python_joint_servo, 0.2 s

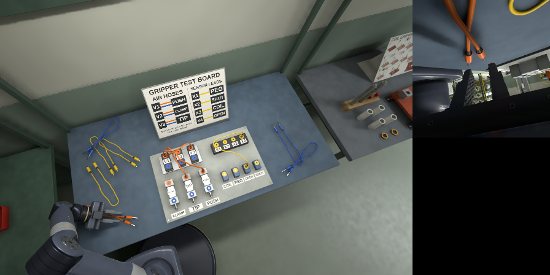R joints -34 45 90 -24 92 -23, 363 97 55, -32 -71 -62, 91 -40 -1, 25. Torso joints 438. Base. Camera 210 -249 1086, 35 -16 -92, -34 -94 3
arm.servo_j([-0.599, 0.783, 1.569, -0.419, 1.610, -0.394])
arm.gripper.move(0.025)
torso.move(0.438)
base.move(0.000, 0.000, 0.000)

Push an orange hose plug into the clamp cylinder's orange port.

arm.servo_j([-0.597, 0.784, 1.568, -0.418, 1.605, -0.393])
